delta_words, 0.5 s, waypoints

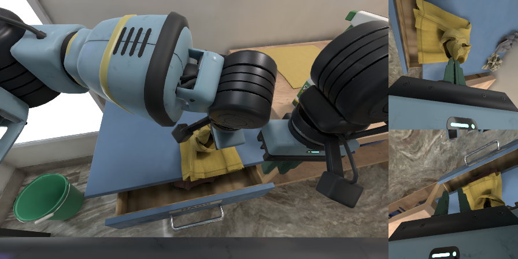R 163 287 128, 0 100 0, -100 0 1, 22. L 53 302 238, -2 89 45, -20 -44 87, 2. Base. Head 0 52. Camera 569, 0 79 62, 100 0 0

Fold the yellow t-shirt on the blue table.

R right 0 L right 1 near 25 tipnear 1 ccw 1 open 3 B525508491
